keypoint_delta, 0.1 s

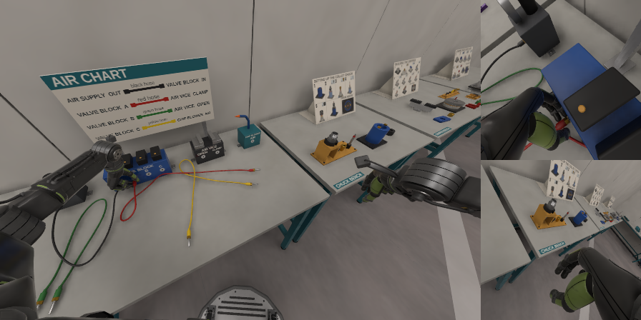R 396 427 283, 0 100 1, 55 -1 84, 28, tips 15 25 124, 24 68 125, 6 68 125, -10 40 66, -21 39 60. L -483 579 445, 33 90 29, 84 -42 33, 18, tips 14 -29 124, 24 -62 125, 5 -62 125, -10 -42 56, -22 -41 51. Base. Camera 630, 0 70 71, 100 0 0

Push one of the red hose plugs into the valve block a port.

R500500499497499497502499504t500500500i500500500m500500500r500500499l500500500 L512502482486494528476497523t501501500i500495500m501496500r500500505l500501504 B500500500
